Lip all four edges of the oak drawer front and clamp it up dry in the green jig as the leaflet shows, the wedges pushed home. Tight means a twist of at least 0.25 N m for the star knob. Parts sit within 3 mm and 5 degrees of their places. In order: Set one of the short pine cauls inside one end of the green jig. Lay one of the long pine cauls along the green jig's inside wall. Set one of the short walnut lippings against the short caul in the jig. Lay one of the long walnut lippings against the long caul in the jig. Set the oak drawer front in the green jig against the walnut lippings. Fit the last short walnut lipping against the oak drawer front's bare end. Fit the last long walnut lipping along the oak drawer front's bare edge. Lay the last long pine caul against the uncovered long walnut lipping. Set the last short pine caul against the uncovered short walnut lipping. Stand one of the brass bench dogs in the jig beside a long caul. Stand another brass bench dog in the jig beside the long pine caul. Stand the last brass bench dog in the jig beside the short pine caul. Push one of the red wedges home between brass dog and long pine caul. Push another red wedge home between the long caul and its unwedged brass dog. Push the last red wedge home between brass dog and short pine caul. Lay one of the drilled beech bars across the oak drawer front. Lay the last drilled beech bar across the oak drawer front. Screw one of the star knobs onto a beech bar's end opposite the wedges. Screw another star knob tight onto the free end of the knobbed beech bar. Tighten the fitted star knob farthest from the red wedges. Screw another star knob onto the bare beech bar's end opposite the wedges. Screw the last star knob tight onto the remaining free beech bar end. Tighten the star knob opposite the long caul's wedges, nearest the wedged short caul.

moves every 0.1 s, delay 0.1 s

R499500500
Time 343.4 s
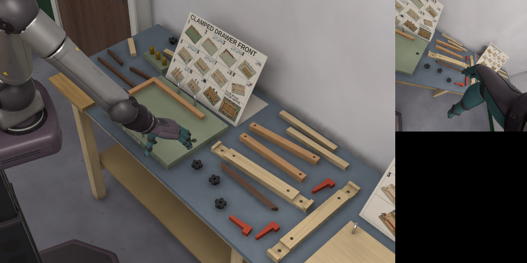C545 R476777510500600500591500541096t515488623i521606624m504606625r487607622l472604602e400655497

R499502500
R499507500e500508500
R499516500e499516501
R499525500e500525499
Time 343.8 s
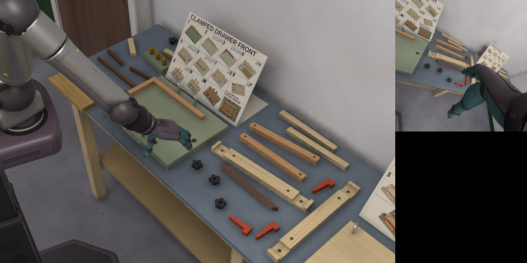C545 R476779510500600500591500541096t515488623i521606624m504606625r487607622l472604602e400656496

R499531500e502530495
R499531500e502530495
R499530500e502529497
R499527500e501527499
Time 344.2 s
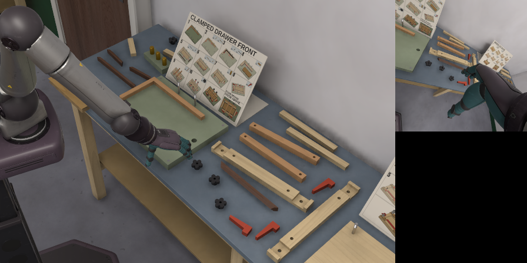C545 R476789510500600500591500541096t515488623i521606624m504606625r487607622l472604602e400665495

R499525500e500525500
R499523500e499524501
R499523500e499524501
R499522500e498524503
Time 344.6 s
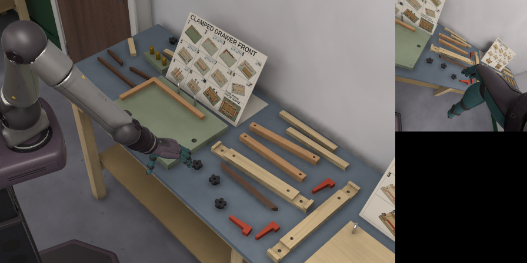C545 R476798510500600500591500541096t515488623i521606624m504606625r487607622l472604602e401674495

R499518500e496521507
Re497513507
hold
R499500500
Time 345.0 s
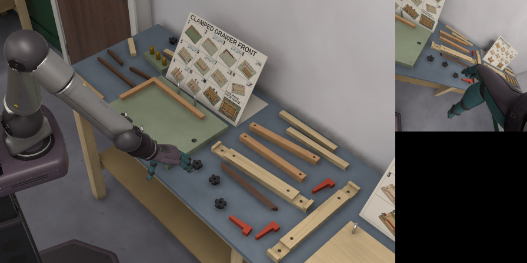C545 R476804510500600500591500541096t515488623i521606624m504606625r487607622l472604602e400681497

hold
hold
hold
R499492509500501500500
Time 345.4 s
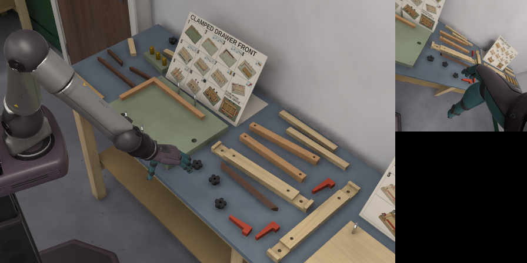C545 R476804510500600500591500541096t515488623i521606624m504606625r487607622l472604602e400682497

R500485520500502499500
R501485538501504498500
R501492552501505498500
R500499556501505498500e503504489
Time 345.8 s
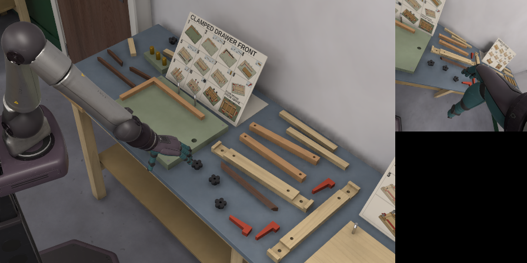C545 R476800518501600501592499538096t515488623i521606624m504606625r487607622l472604602e398679501

R500502552500505499500
R499502548501505499500
R500500553501505498500
R502499560501506496500
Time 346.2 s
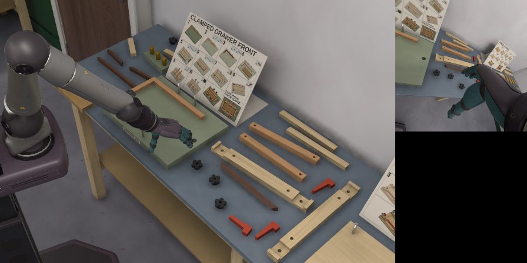C545 R476801536502600501595498533096t515488623i521606624m504606625r487607622l472604602e400682496

R502499566501506496500
R502501567501506497500
R501501567501507497500
R501502567501507497500
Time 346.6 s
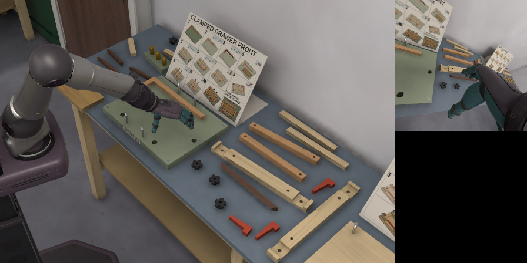C545 R478801559506600502597494525096t515488623i521606624m504606625r487607622l472604602e413689493

R500502567501507497500
R500502567500506497500
R500501566500506498500
R500501566500506498500
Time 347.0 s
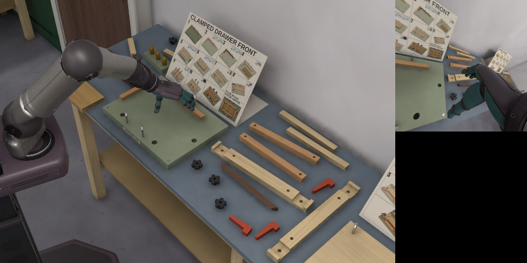C545 R478802582509600502598491517096t515488623i521606624m504606625r487607622l472604602e428695506

R500501566501507497500
R500502566501507497500e524526556
R501502566501507497500e520528557
R501502566500506497500e516529558
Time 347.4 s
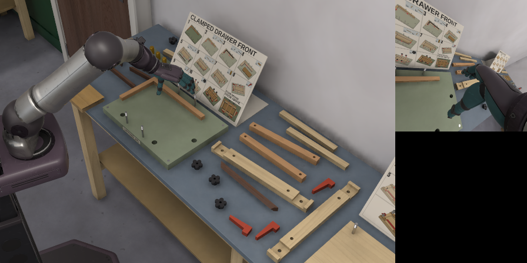C545 R479803606512599501599488509096t515488623i521606624m504606625r487607622l472604602e438703525

R501501566500506497500e510529560
R501501566500506497500e505530560
R500501566500506497500e499531560
R501502565500506497500e494533561
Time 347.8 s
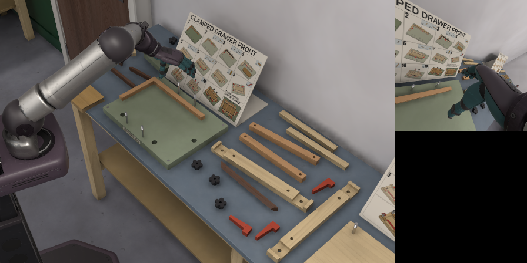C545 R480803629515599500599485502096t515488623i521606624m504606625r487607622l472604602e442713545

R501502565500507497500e489535561
R501501562501506497500e485536559
R500501552501505498500e484533550
R500500539501504498500e485527539
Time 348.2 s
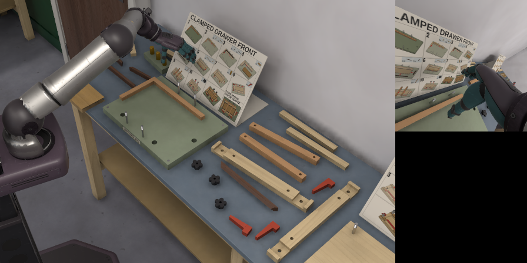C545 R480804652518598498598482494096t515488623i521606624m504606625r487607622l472604602e439725566

R500499522
hold
hold
hold
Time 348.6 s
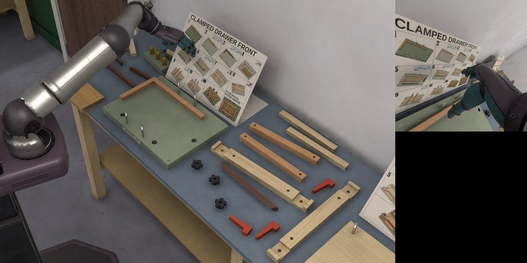C545 R480804660519598498598481491096t515488623i521606624m504606625r487607622l472604602e435731576

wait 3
R499498498
hold
hold
R499498498
hold
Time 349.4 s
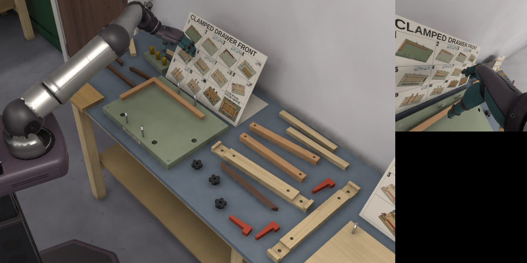C545 R480804660519598498598481491096t515488623i521606624m504606625r487607622l472604602e435731576

hold
R500499498
hold
Ri501500500r500489501l500498501
Ri502500500m501500500r500458494l502476507
Ri502500500m502500500r502437467l506446496
Rm502500500r503451448l507440468
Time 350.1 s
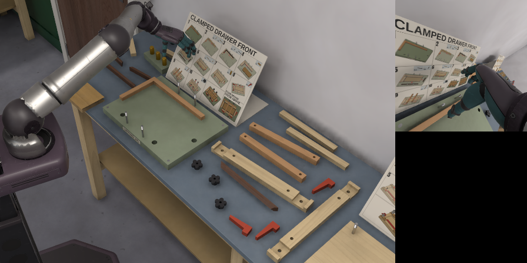C545 R480804660519598498598481491096t515488623i523605624m505606625r487575619l473588608e436731576

Rl505463455
Rl501490466
Rl500500486
Rr500500498l500502495
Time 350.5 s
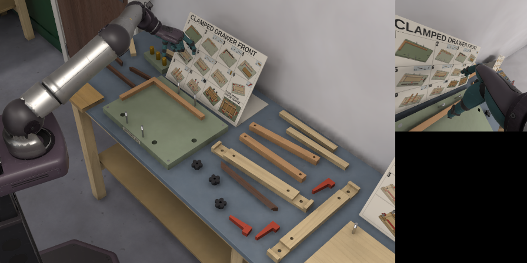C545 R480804660519598498598481491096t515488623i523606624m506606625r490540571l479538564e435731576

Rr500501496l500501497 B502504503
B505513512
Rr500500498 B510527524
Rr500500499 B515540535
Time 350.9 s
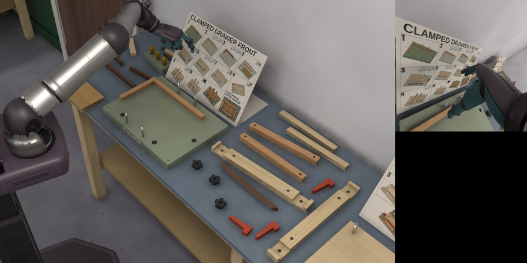C545 R477804665519598499598481494096t515488623i523606624m506606625r490540567l478539560e435731579

B519550543
B521556548
B521558551
B520557550
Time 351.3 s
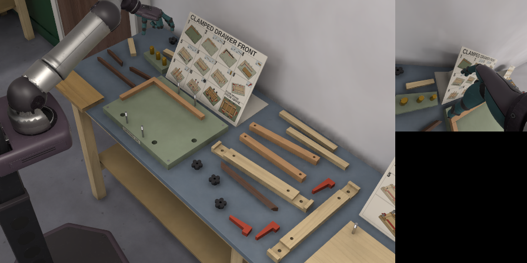C545 R455804703519598501598481506096t515488623i523606624m506606625r490540566l478539560e425731609

B519552546
B516544539
B512533530
B508521519
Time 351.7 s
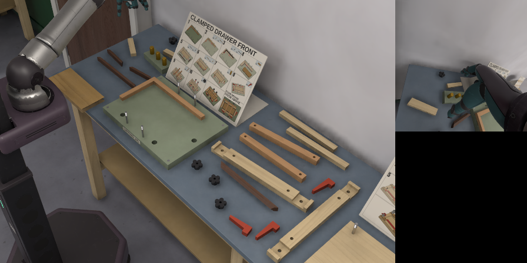C545 R427804737519598504596481519096t515488623i523606624m506606625r490540566l478539560e409731641

hold
hold
hold
hold
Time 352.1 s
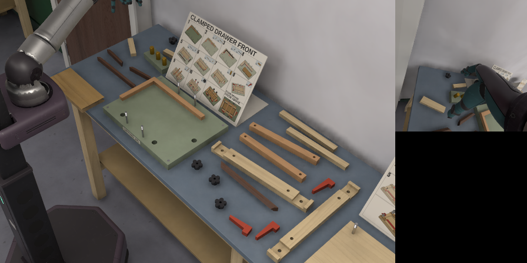C545 R423804741519598504596481521096t515488623i523606624m506606625r490540566l478539560e405730647

hold
hold
hold
hold
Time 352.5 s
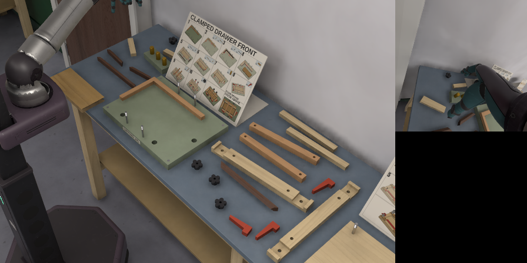C545 R422804742519598504596481521096t515488623i523606624m506606625r490540566l478539560e405731648

R500510498t500506501i500491501m500493500
R501523499t500512501i500485501m500488500
R501540499t500513501i501487500m500488500
R502550499t500513500i501489500m500488500e500529510
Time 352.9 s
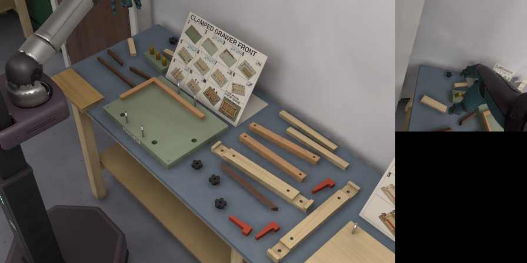C545 R422809742519598504596481521083t515497624i523593625m506597625r490540566l478539560e405732649

R502557498500501500500t500513500i500488500m500488500e499535511
R502559497t500513500i500487500m500488500e498538511
R502559498t500511500i500495500m500489500e495538511
R502556498t500503500i500496500m500495500e494537510
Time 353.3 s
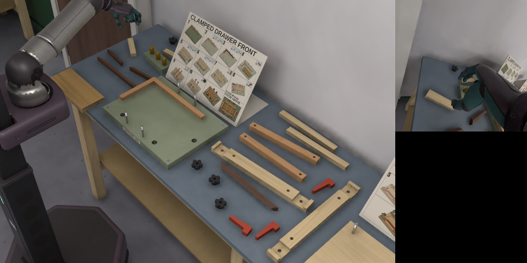C545 R423829742519598504596481520053t515513624i524578625m506582625r490540566l478539560e404743652

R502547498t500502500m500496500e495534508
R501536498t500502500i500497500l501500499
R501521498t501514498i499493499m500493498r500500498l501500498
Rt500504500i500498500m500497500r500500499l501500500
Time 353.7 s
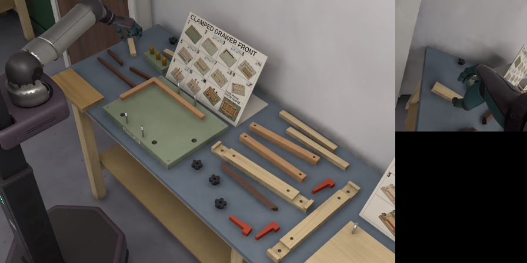C545 R424845741519598504596481520044t515517624i524575625m506576625r490540566l479539559e403754655

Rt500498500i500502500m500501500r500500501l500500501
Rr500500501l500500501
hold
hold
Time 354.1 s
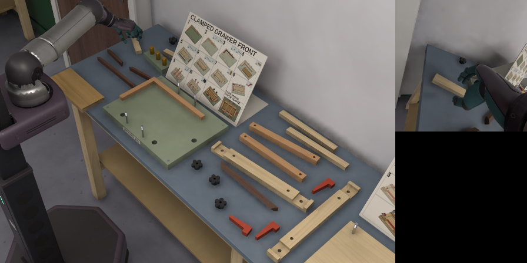C545 R424846741519598504596481520042t515518624i524576625m506576625r490540566l479539560e402756655

Rt500499500
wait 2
R501489500
R504481503500499500500
R514486512500495500500
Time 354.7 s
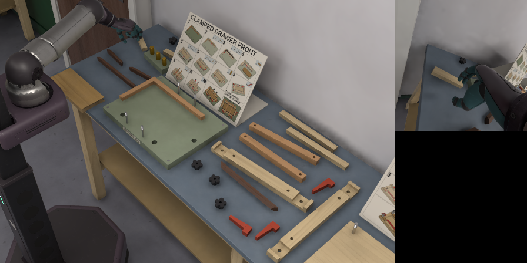C545 R424846741519598504596481520044t515517624i524576625m506576625r490540566l479539560e402756655

R523500521500492500500
R526511524501491500500
R521512520501492500500
R513507511
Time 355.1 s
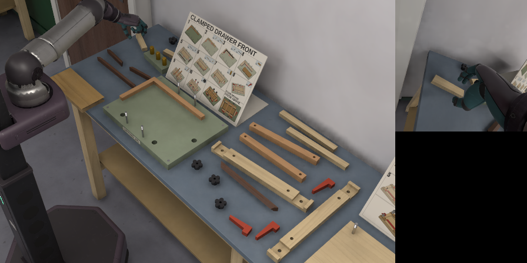C545 R430844748518598505594481527044t515517624i524576625m506576625r490540566l479539560e402758656

R506503504
hold
hold
hold
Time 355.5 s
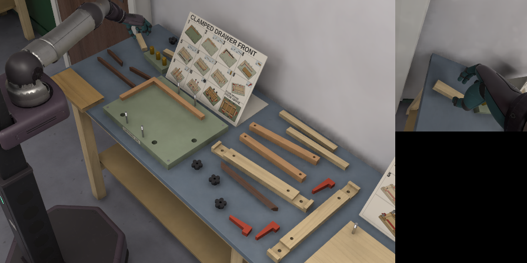C545 R433846751518598506593481531044t515517624i524576625m506576625r490540566l479539560e401762656

R500505498500499500500t500505500i500495500m500496500
R499511498
R499517498i500495500m500496500
R499519499t500504500i500496500m500496500
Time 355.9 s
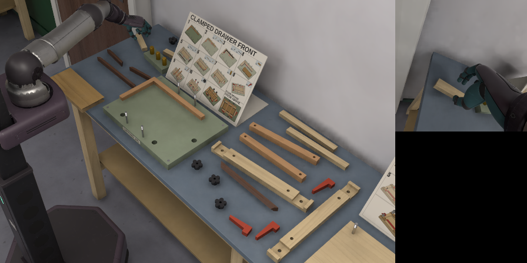C545 R433849751518598506593481532036t515521624i524572625m506573625r490540566l479539560e401763656

R500517499i500496500m500496500e494518501
R500514498t500503500i500496500m500496500e496517501
R500507498t500504500i500496500m500496500
Ri500496500m500496500
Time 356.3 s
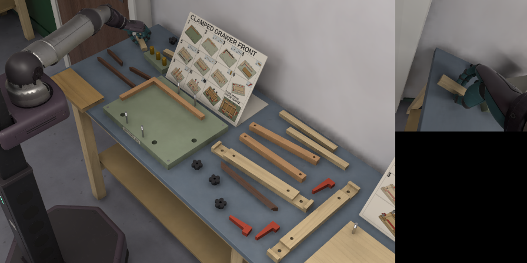C545 R433855751518598506593481532027t515525624i524567625m506568625r490540566l479539560e399768657

Rt500504500i500495500m500496500
Rt500499500i501500500m500496500
Rt500503500i500499500m500499500
Rt500510498i499496499m500497499r500500498l500500498
Rt501516496i498492498m500495498r500500497
Rt501517495i499492497m500493497r500500497l501500497
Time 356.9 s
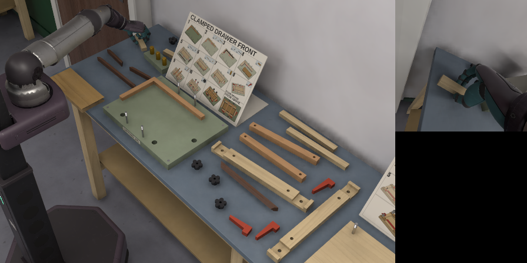C545 R433855751518598506593481532023t515527624i524564626m506564625r490540566l479539559e399769657

Rt502517495i499490497m500491497r500500497
R501498498r500500497l501501497
R501486498r500500497
R500471497500499499500r500500497l500500498
R501455492501496499500t501517495r500500497l500500498
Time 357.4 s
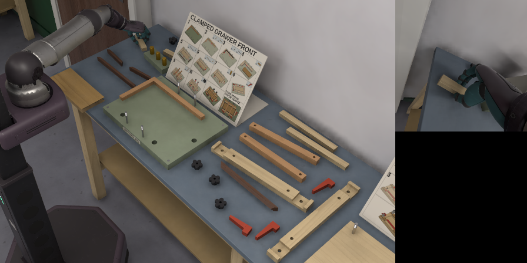C545 R433854751518598506593481532020t515528624i524563625m507564625r490540561l479540555e399768657

R501449483500492500500e531447481
R504452469500485500500i499492498r499501498l500501498e543439467
R505461456500478500500e548437454
R506476443500471500500e549441443
